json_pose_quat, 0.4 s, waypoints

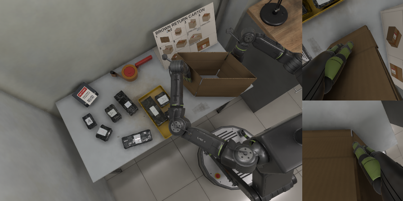R 494 -17 247, -38 83 -41, 7 -42 -91, 25, tips 55 104 74, 27 140 101, 3 147 108, -18 145 98, -40 123 85. L 607 132 248, 31 -86 -41, 25 -35 90, 30, tips 56 -104 75, 27 -144 96, 5 -154 101, -17 -147 95, -40 -126 80. Base. Camera 153 531 1482, 28 -7 -96, -44 -89 -6
{"right": {"position": [0.494, -0.017, 0.247], "rotation": [0.522, -0.830, -0.136, 0.145], "gripper": 0.025, "thumb": [0.055, 0.104, 0.074], "index": [0.027, 0.140, 0.101], "middle": [0.003, 0.147, 0.108], "ring": [-0.018, 0.145, 0.098], "little": [-0.040, 0.123, 0.085]}, "left": {"position": [0.607, 0.132, 0.248], "rotation": [0.538, 0.818, 0.193, 0.061], "gripper": 0.030, "thumb": [0.056, -0.104, 0.075], "index": [0.027, -0.144, 0.096], "middle": [0.005, -0.154, 0.101], "ring": [-0.017, -0.147, 0.095], "little": [-0.040, -0.126, 0.080]}, "base": [0.000, 0.000, 0.000]}

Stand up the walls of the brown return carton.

{"right": {"position": [0.530, -0.026, 0.248], "rotation": [0.535, -0.834, -0.079, 0.105], "gripper": 0.026, "index": [0.027, 0.141, 0.099], "middle": [0.007, 0.149, 0.106], "ring": [-0.018, 0.145, 0.097]}, "left": {"position": [0.573, 0.134, 0.248], "rotation": [0.542, 0.830, 0.135, 0.022], "thumb": [0.053, -0.105, 0.074], "index": [0.027, -0.143, 0.097], "middle": [0.004, -0.154, 0.102], "ring": [-0.019, -0.144, 0.099], "little": [-0.040, -0.123, 0.086]}}
